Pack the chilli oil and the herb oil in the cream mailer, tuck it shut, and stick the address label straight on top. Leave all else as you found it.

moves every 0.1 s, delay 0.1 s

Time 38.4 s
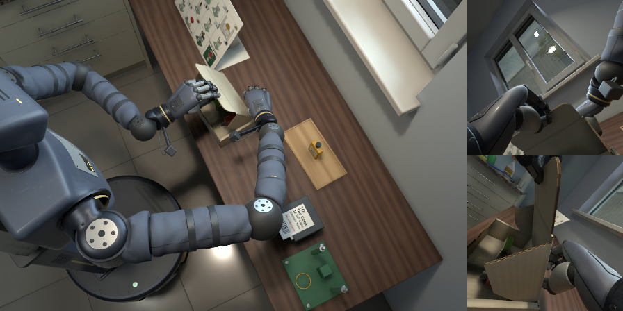C571 R511796396490591539478459589019t514530625i521565625m504564625r487565621l472567609e514722290 L485761385576546546461589476000t515460624i520446625m504446626r487445623l472451609e378776410

L495513497509499485500
Rt503498500 L496515498509500485500t502486495r501507497
L496520499509500485500
L497525499508500486500i500510496m501508496r501509496
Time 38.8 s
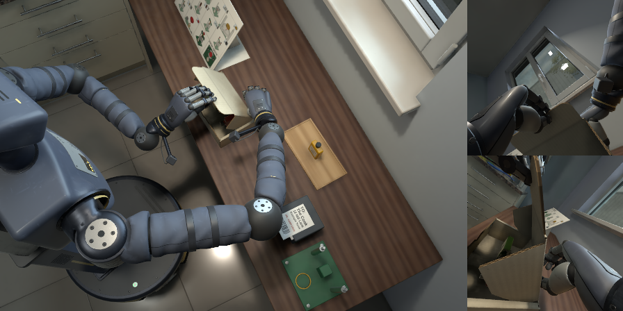C571 R511796396490591540478459589019t514530624i521565625m504564625r487565621l472567609e514722290 L482764383584520551483598490000t515459624i520445626m503445627r487444624l472451609e375778408

Rt504497501 L499529500506499488500
Rt506496501 L502530502505499491500
Rt508495502 L505527504503500495500
Rt509495502 L506520504501500497500
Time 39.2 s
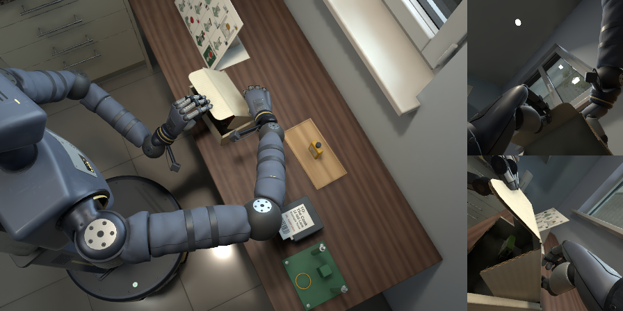C571 R512796397491591540478459589017t510532623i521565625m504564625r487565621l472567609e514722290 L479773382585498552502600502000t515459624i521446625m504446626r486446622l472451609e376780404

Rt510494502 L504511503
Rt509494502 Li499506498r501504498
Rt507494501
L503502502
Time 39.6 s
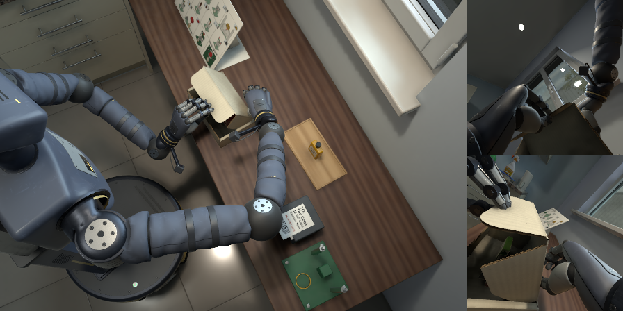C571 R511795396491591540478459589019t516530624i521565625m504564625r487565621l472567609e514722290 L480778382585494552505600504000t515461625i521447625m504447625r487448621l472451609e378781402

hold
hold
R496497499 L501506501498500502500t501490497i500504499m500504499r501502499
R493490497t505494501 L499511500497500504500t500498500i500501500m500501500r500501500
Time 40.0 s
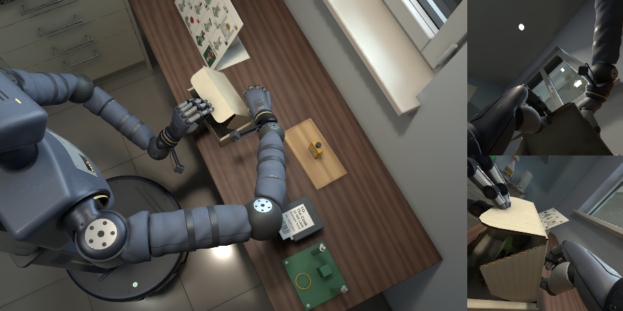C571 R511795397491591540478459589019t516530624i521565625m504564625r487565621l472567609e514722290 L480778382585494552505600504000t515461625i520447625m504447625r487448621l472451609e378781402

R489485494t505495501 L498513500495500506500t500501500i500499500m500499500r500499500l500499500
R486483491 L499514500494500508500t500501499i500498499m500498499r500497500l500497500
R485487490 L500514501494499509500t500501499i500496500m500497500r500496500l500496500
R486493492t505497501 L500514501493499510500t500503499i500495500m500496500r500493500l499494500e494500501
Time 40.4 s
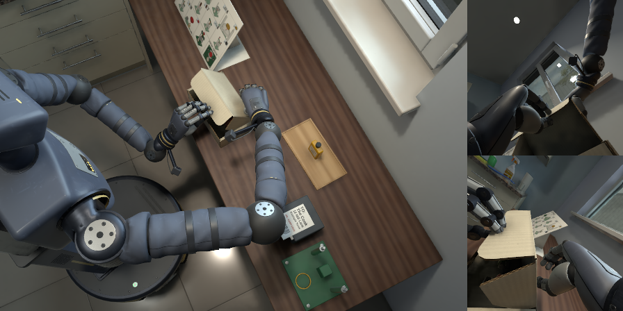C571 R508791395491591540478459589022t516528625i521565625m504564625r487565621l472567609e515716286 L479782382586501552499600499004t515464626i521446625m503444626r487447622l472451609e375782401

R490498494t505497501 L500513500493500511500t500511499i500488500m500488500r500490500l499483501
R493502496t506497501 L499511500493500512500t501521498i500481500m501482499r500481500l499477500
R494504497 L498511500492500512500t501518499i500482500m501476498l501478500
R494505497t507497501 L499510500492500512500t500510500i500488500m502479499r501489500
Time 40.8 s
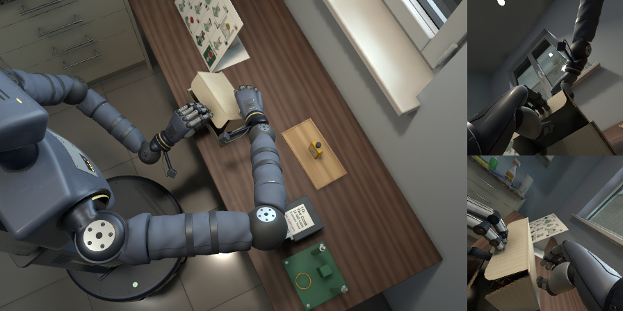C571 R504787392491591540478459589020t514529624i521565625m504564625r487565621l472567609e515714283 L478789381583522551481598489028t515476624i521433625m504433624r487434621l471433610e372783402

R495505498 L499508501492499513500i500494500m501488500r500493500l501492499
R495505498t509496501 L499507501492499513500m500502501r500495500
R495505498t510496501 L499506501492499513500i501497500m499507501
R495505498 L499505501492499512500i501497501m499506501
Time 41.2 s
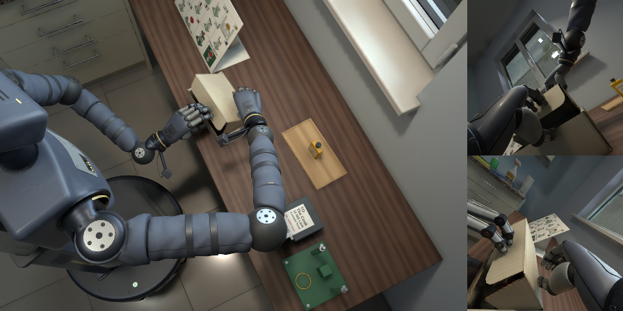C571 R503788391491591540478459589019t512530624i521565625m504564625r487565621l472567609e515715283 L477794380578542547464591478053t515486624i521421625m505414624r487421622l472418609e368783402

R495505499t511495501 L498504500493500511500m499504501
R495505499 L498504500494500510500e500498504
R496504499 L499503500496500508500m500501500
Rt510496501 L501501501497499505500
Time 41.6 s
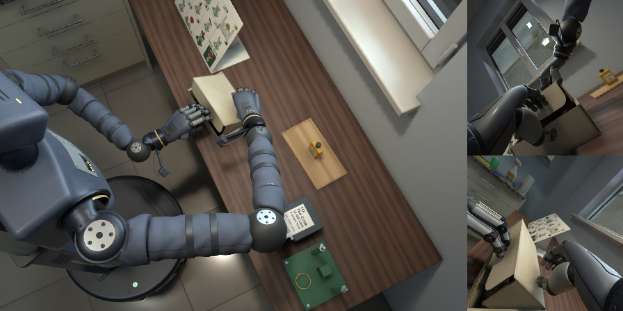C571 R503789391491591540478459589020t514530624i521565625m504564625r487565621l472567609e515716283 L475796379570558542451582470050t515486624i521422625m504421625r487420621l472418609e366783402

Li500496500
Lm500499500
Li500495500
hold
Rt509495501 L501501502
R495505498t509495500 L500504501i500495501
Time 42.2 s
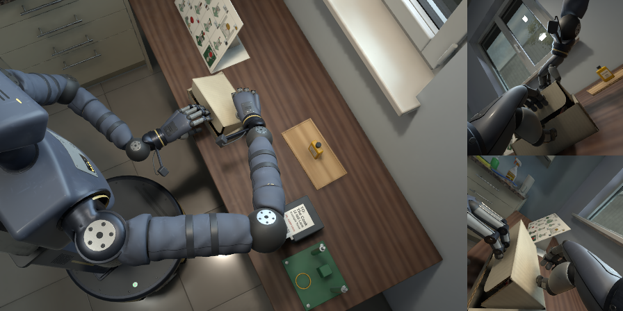C571 R502789391491591540478459589019t515530624i521565625m504564625r487565621l472567609e515716283 L475797379567561541448579468050t515486624i521422625m504421625r487420621l472418609e366783402

R494507498 L499508501i500495501
R494508498t509494501 L499512500
R494508498 L497512500i500494500
R494508498 L494505498500500500500
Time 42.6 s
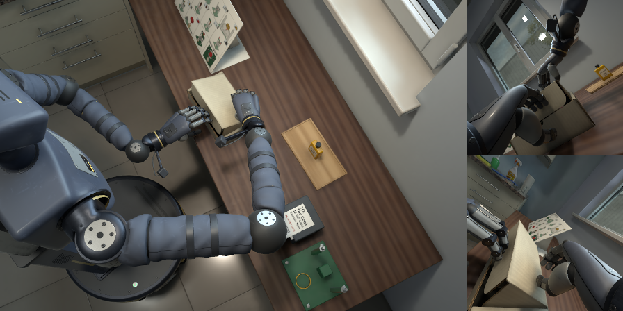C571 R502791391491591540478459589019t516530623i521565625m504564625r487565621l472567609e515717282 L474800378567561541448579468050t515486624i521421626m504420625r487420621l472418609e365784401

R493509497 L491496496500500501500
R494510498t507493502 L487485497497500505500
R496510498 L485479500495500508500i500501500
R496510499t504492502 L491484507494499509500i500504500e497494510
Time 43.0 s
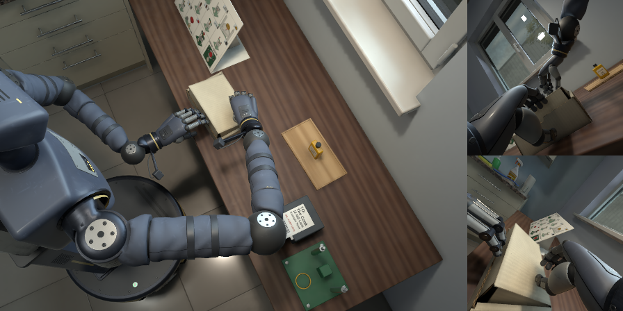C571 R500793390491591540478459589019t519531624i521565625m504564625r487565621l472567609e515719282 L470798377566564540445577467053t515486624i521416626m504420625r487420621l472418609e362784402

R497510498t503492501 L501493512494499510500i500504500
R498510499 L512503514494500510500
R499508499t502492501 L518509513494500509500
R498506499t501492502 L516512510495500508500i500501500
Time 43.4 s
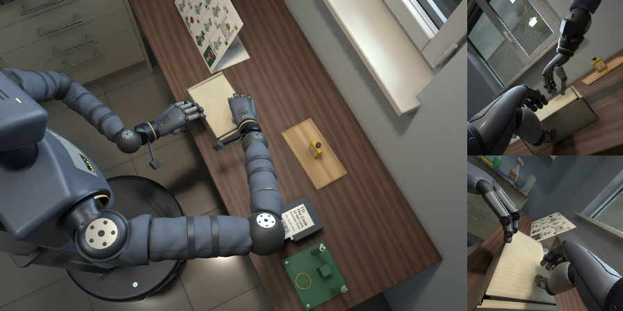C571 R500796390490591539478459589020t519530624i521565625m504564625r487565621l472567609e515722282 L469796381555576534435565460051t515486624i521420626m504420625r487420621l472418609e363781405

Rt500492502 L511512506496500506500
R499505499t499492502 L505512503498500504500
L501512501
Rt499491501 L500510500e499500501
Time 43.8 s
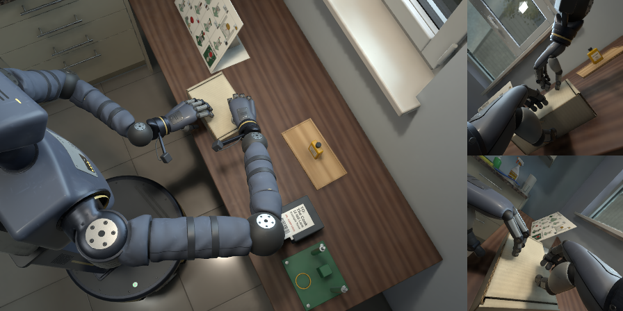C571 R499796389490591540478459589019t518530624i521565625m504564625r487565621l472567609e515722281 L474801383548583529429556457051t515486624i521421626m504420625r487420621l472418609e367781406

R500503499t498491501 L500507500
R501498499
R502491498t498491501 L500501501
R502483498t498495501 L498488504m500501501
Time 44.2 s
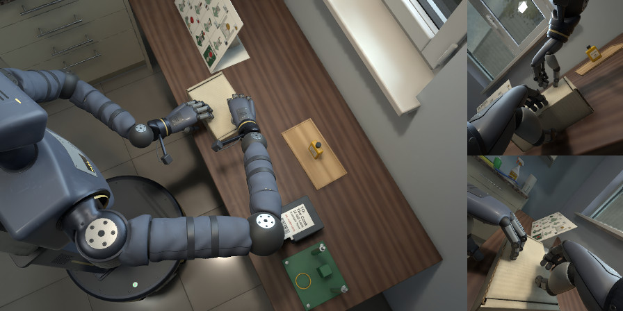C571 R499796389490591539478459589022t516527625i521565625m504564625r487565621l472567609e515722281 L474803383548583530429556457051t515486624i521420626m504420625r487420621l472418609e367781406

R502478497t499504500 L496472507
R502477497t500507499 L496463507e503491513
R502478497 L496465506e505491512
R501481498t500504499 L497479504
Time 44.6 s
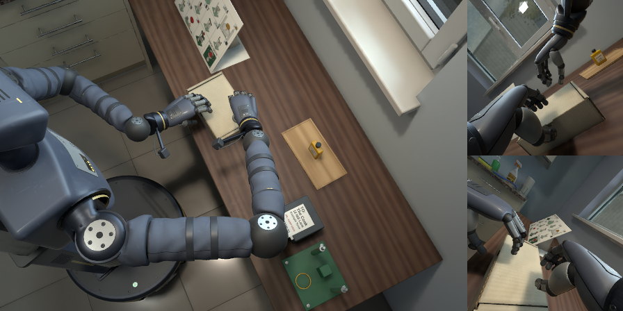C571 R500787388490591539479459589024t515525625i521565625m504564625r487565621l472567609e515714279 L473793385548583529429556457051t515486624i521421626m504421626r487420621l472418609e367779409

R501486498 L499493502
R501492499
hold
hold
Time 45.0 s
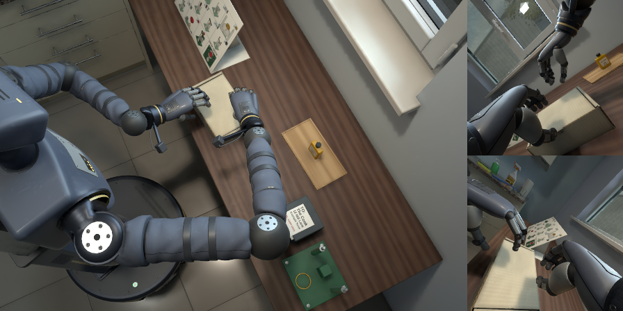C571 R500781387490591539478459589020t515529624i521565625m504564625r487565621l472567609e515708278 L472788387547583529429556457051t515486624i521421626m504421626r487420621l472418609e368777411

hold
Rt500499500i500502501
Rt500490502i499512503m500493496r500495498l500499500
Rt500476502i497523502m501482477r501482485l503487495
Rt500469500i495533499m502480461r502476467l507474479
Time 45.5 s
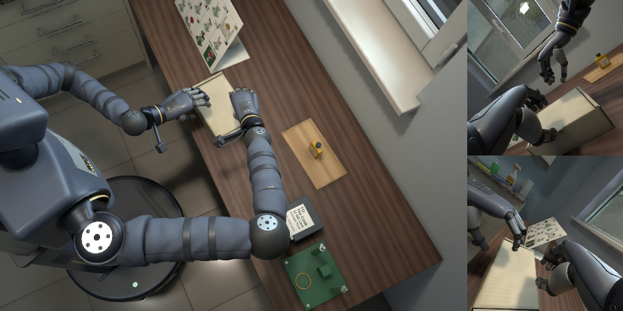C571 R501781387490591539479459589027t515523626i520573627m504559622r487561620l472566609e515708278 L472788387547583529429556457050t515486624i521421626m504421626r487420621l472418609e368777411

Rt500470497i495526497m502489459r503482453l507474461
Rt500480496i497516496m501497477r501494464l503488461
Rm500499492r500500484l500499477
Rt500496499m500501496r500502495l499502491
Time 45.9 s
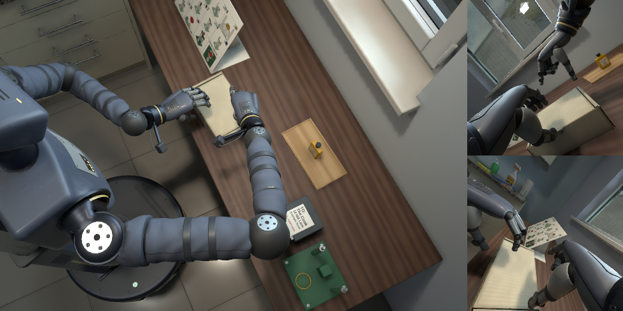C571 R501781387490591539479459589068t515490623i515603625m506543578r490539570l479538567e515708278 L472788387547583529429556457050t515486624i521421626m504421626r487420621l472418609e368777411

Rr500501497l500500496
hold
Rl500500498
R502499491504500502500t500512502i500492501 L500500503500503499500t500492500i500509500m500509500r500508500l501510500
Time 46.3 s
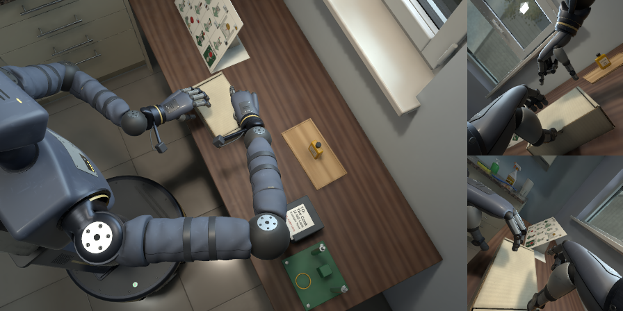C571 R501781387490591539479459589071t515487623i515602625m506544575r490540567l479539561e515708278 L472788387547583529429556457050t515486624i521421626m504421626r487420621l472418609e368777411

R507499476510500507500i500488501 L502499507501509499500t500497500i500502500m500502500r500506500l501507500
R512499461516499512500t500513501i500491500 L503497510503514498500t501487498i500507499m500504499r500507500l500506500
R516499451520499515500t500510499i500496498 L503497512503516498500t500496500i500506500m500506500r500505500l500505500
R518499446522500515500t500509500i500494499 L503497514503518498500t500497500i500506500m500505500r500505500
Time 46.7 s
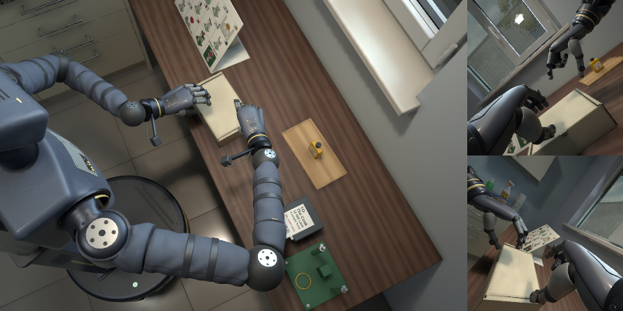C571 R504780376479581554484442580050t515501625i515590626m506544574r490540567l478539560e514720263 L473787390553581524425558470036t515477624i521427625m504426625r487428622l472426609e364773416

R518499445522500516500t500511500i500490500 L503497517503519498500t500499501i500503500m500505500e482471527
R518500445522502515500t500512500i500488500 L503497518503520498500t500495499i500504499m500502499e484469526
R517502446520505514500t500510500i500489500 L504497517503521498500t501485497i500509498m500505499e487469523
R516504446516508512500t500509500i500495500 L504497517502521498500t500499500i500501500m500501500e491469520
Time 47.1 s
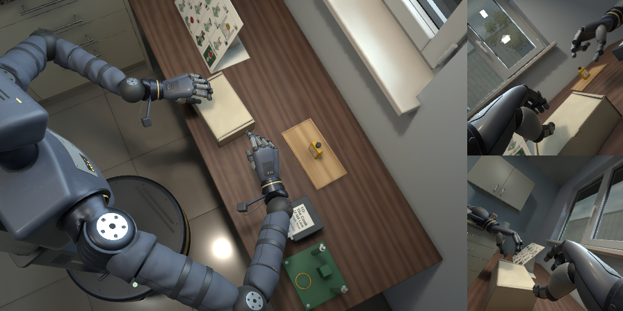C571 R511779352466554577502418558031t515515625i515578626m506544574r490540567l478539560e505732243 L475786397560579511421561495026t515473624i521434625m504432625r487432622l473430609e356761428

R515506446512512511500t500501500i500495500 L505496518502521499500i500497500
R514507446508516510500t500502500 L505496519501521500500i500495501
R513509447505520508500i500497499 L506496519501521500500
R512511449501523507500t501508499i501492499m500500498r500500498l501500498 L506495519500521501500
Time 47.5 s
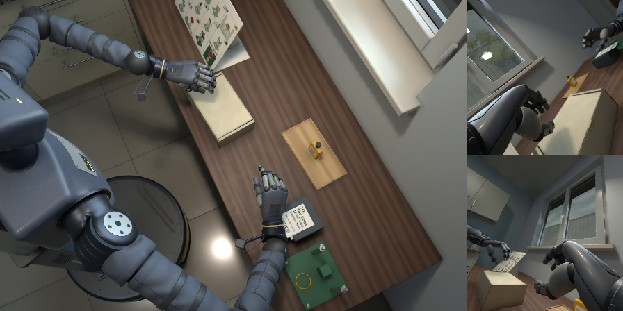C571 R518781329476536590525412541023t515520625i515572626m506544574r490540567l478539560e498732231 L477784404562578494425562522026t515473624i521433625m504433625r487432622l473430609e355747436

R511513450497526506500t500502500i500498500m500499500r500500499l501500499 L506495520500520503500
R511515451493528505500t500505499i500495499m500500499r500500499 L507494521500520504500
R511516452492529505500t499498500i499503500m500500501r500500501 L508495521499520505500
R511517454492529505500t500498500 L508495520499520506500
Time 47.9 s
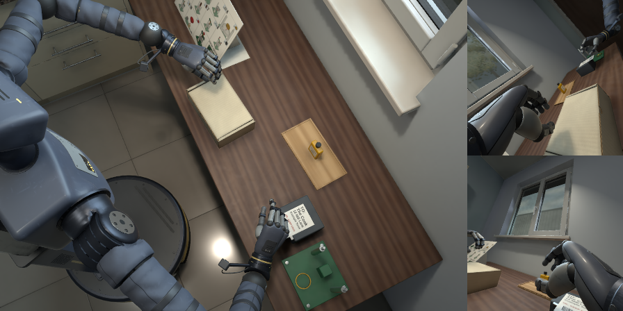C571 R524787307511541591547417531016t515525624i516567625m506543573r490540565l479539559e492724221 L480782412554580476432559544026t515474624i521432625m504433625r487432622l473430609e364730442

R512519458492528504500 L507496518499519506500
R511521469493522504500 L506496517500516505500
R509522488496513502500 L505497514500514505500
R506518501498506501500 L504497510499510504500
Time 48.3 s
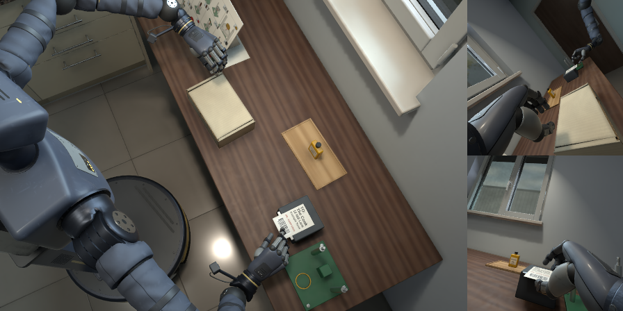C571 R530796290539551577561424520020t515522624i515571625m506544574r490540566l479539559e489719218 L483781420540584463442554561026t515474624i521432625m504433625r487432622l473430609e380724441

R503509503 L502499505
L500500501500501500500
hold
hold
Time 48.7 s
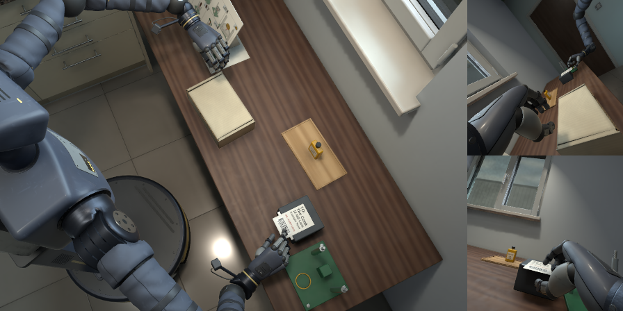C571 R531799291541552575562424519020t515522624i515571625m506544574r490540566l479539559e490723219 L483780422535585460445553564026t515474624i521432625m504433625r487432622l473430609e386723438

hold
R503501504t500503500i500498500
R505502508t500505500i500496500
R506502510
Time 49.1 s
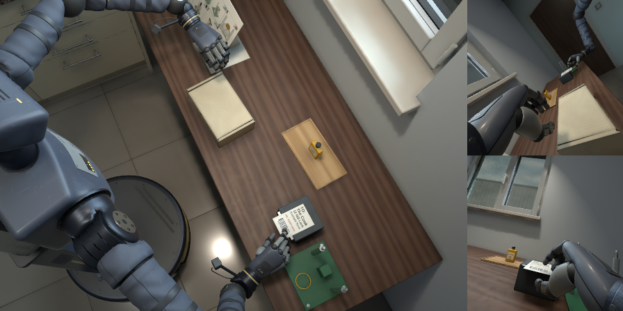C571 R532800292541552575562424519018t515524624i515570625m506544574r490540566l479539559e490724219 L483780422535585460445553564026t515474624i521432625m504433625r487432622l473430609e386723438

R506501510t500504500i500496500
R504501507t500504500i500496500
R502501504i500496500
Rt500504500i500496500
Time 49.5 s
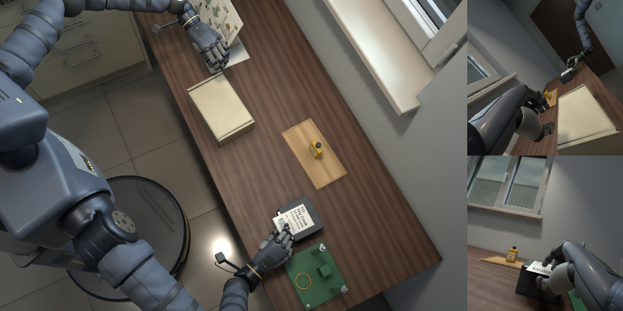C571 R534800296541552575562424519010t515529624i515565625m506543574r490540566l479539559e491726220 L483780422535585460445553564026t515474624i521432625m504433625r487432622l473430609e386723438

Ri500496500
R500499500t499504500i500496500
R500497500t499504500i500496500
R500496500t500504500i501496500
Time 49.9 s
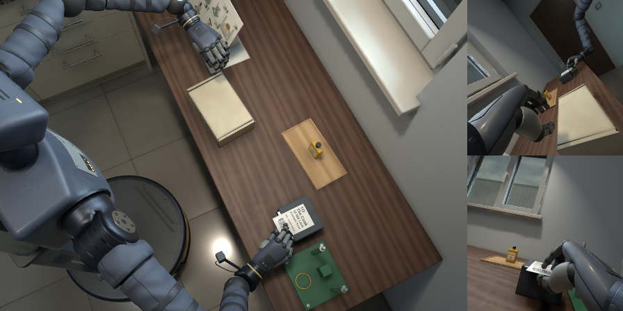C571 R534800296541552575562424519003t515533624i516560625m506544574r490540566l479539559e491726220 L483780422535585460445553564026t515474624i521432625m504433625r487432622l473430609e386723438

R499497500t500504500i500496500
Rt500504500i500496500
R500499500t500504500i500496500
Rt500504500i501495500
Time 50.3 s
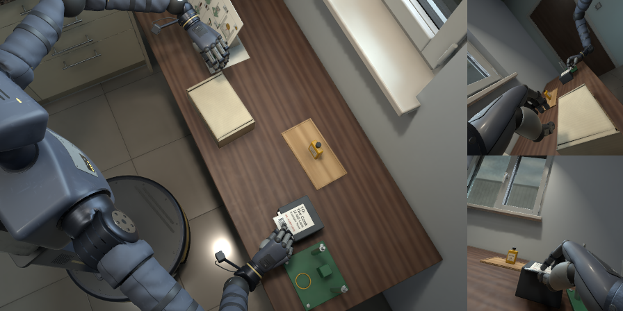C571 R534799296541552575562424519000t515538624i516555626m506544574r490540566l479539559e491725220 L483780422535585460445553564026t515474624i521432625m504433625r487432622l473430609e386723438

Rt500504500
Rt500502499i500497499
Rt501506497i501493497m500500498r500500498l500500499
Rt501510496i502489495m500500497r500500497l500500497
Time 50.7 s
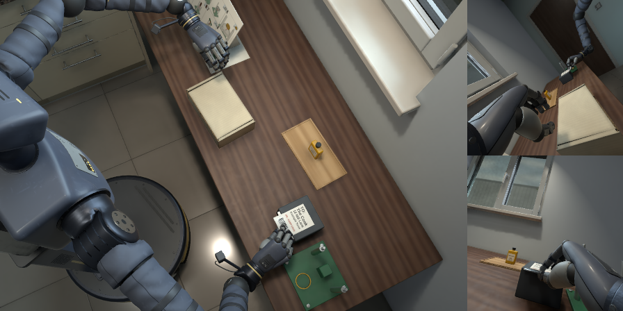C571 R534799296541552575562424519000t515540624i516554626m506544574r490540566l479539559e491725220 L483780422535585460445553564026t515474624i521432625m504433625r487432622l473430609e386723438

Rt501510496m500500497r500500497
Rt501510497m500500497r500500497l501500497e496504497
Rm500500497r500500497
Rm500500497r500500497l501501498e495503496
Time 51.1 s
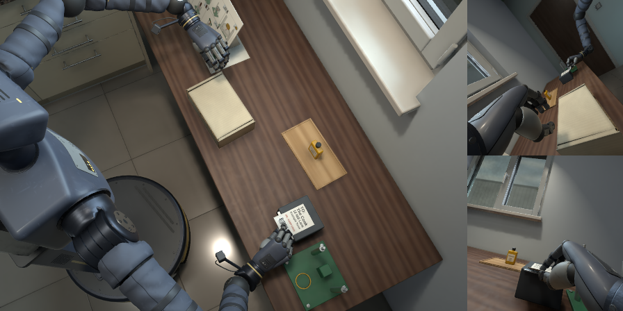C571 R534799296541552575562424519000t515541624i517553625m506544571r490540563l479540556e490725219 L483780422535585460445553564026t515474624i521432625m504433625r487432622l473430609e386723438

Rm500500497r500500497l500500498
Re495503496
Rm500500497r500501497l500500498
R499497499e496499496
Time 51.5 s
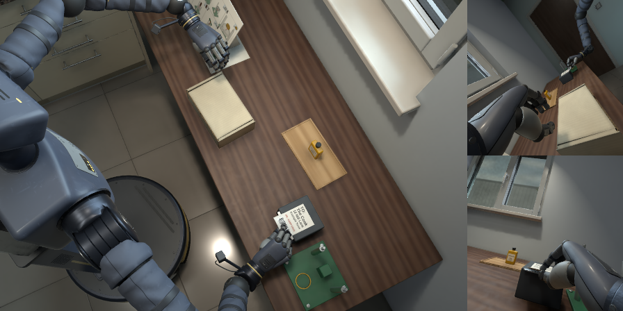C571 R534799296541552575562424519000t515541624i517553625m506544567r490540559l479540553e488726218 L483780422535585460445553564026t515474624i521432625m504433625r487432622l473430609e386723438

R497483499m500500497l500501498
R494469498
R492456499500498500500m500501498r499501499l500501499
R489454504500495501500
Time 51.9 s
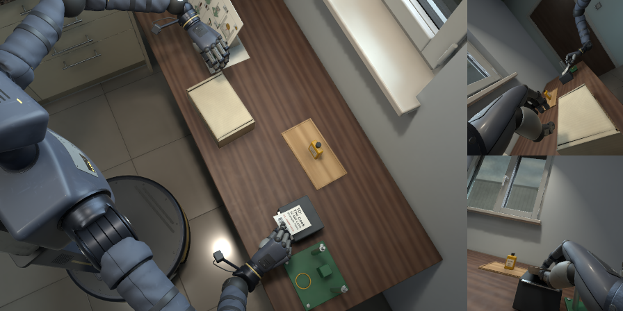C571 R533790296541552575562424519000t515542624i517553625m506544564r490541557l478541551e488719217 L483780421535585460445553564026t515474624i521432625m504433625r487432622l473430609e386723438

R485460518499488502500
R482470532498480504500r500502499l500501500
R481480540498475505500
R480489544498473505500
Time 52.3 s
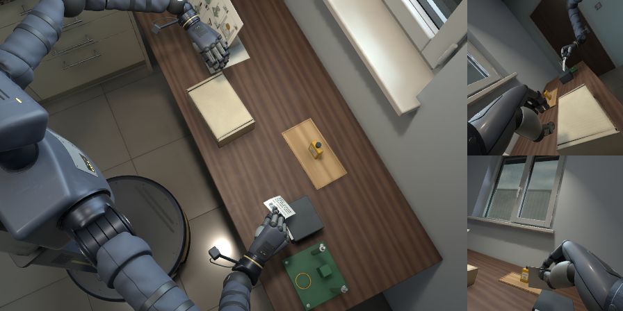C571 R525774306521556581560427535000t515542624i517553625m506545563r490543556l478542551e491700220 L483780422535585460445553564026t515474624i521432625m504433625r487432622l473430609e386723438

R481495546497472506500
R482498546497474505500
R483500542498480504500
R485501537498486503500
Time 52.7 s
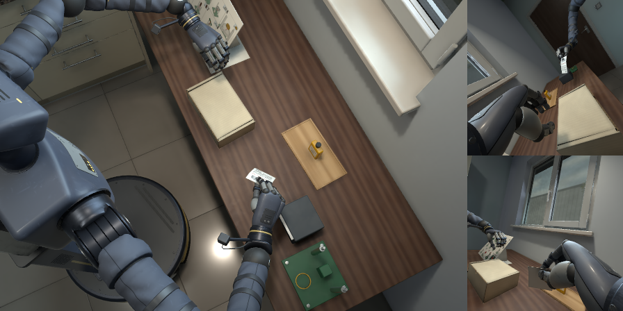C571 R515772326484559579546433559000t515542624i517553625m506545563r490543556l478542551e491707219 L483780422535585460445553564026t515474624i521432625m504433625r487432622l473430609e386723438

R485501538499490502500
R483500543500493501500
R480500548
R478500549500502499500
